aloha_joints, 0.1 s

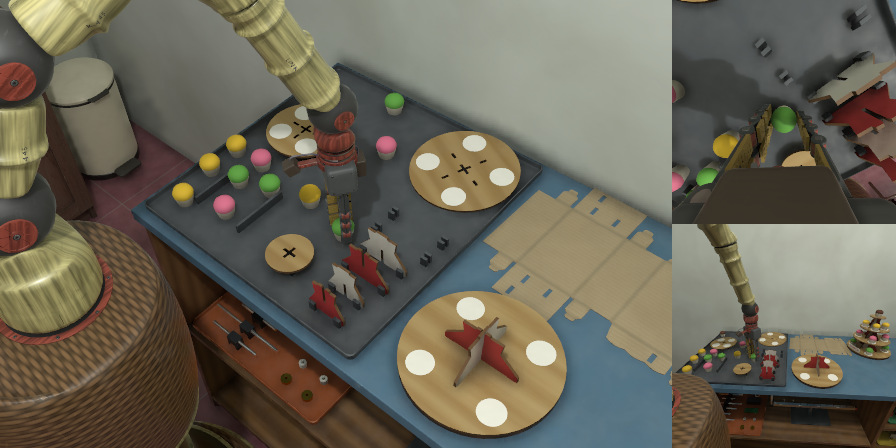R joints 17 20 37 97 0 25 18, 517 -145 838, 0 0 -100, -58 -82 0, 39. Torso joints 248. Base. Camera -144 -846 1899, 45 50 -74, 68 -73 -7
[0.293, 0.354, 0.648, 1.698, 0.008, 0.434, 0.315, 0.30, 0.248, 0.000, 0.000, 0.000]

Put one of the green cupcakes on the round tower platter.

[0.293, 0.329, 0.638, 1.711, 0.008, 0.455, 0.315, 0.30, 0.248, 0.000, 0.000, 0.000]
